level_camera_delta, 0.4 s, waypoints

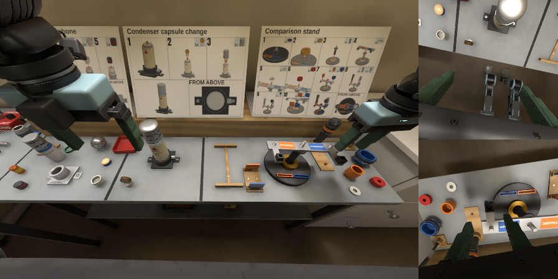R 376 287 232, -1 100 0, -100 -1 -8, 51. L -195 203 169, 0 100 0, 100 0 -2, 110. Base. Head 1 49. Camera 465, 0 75 66, 100 0 0

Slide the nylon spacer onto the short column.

R541510482501407499500 L500500500 E501500
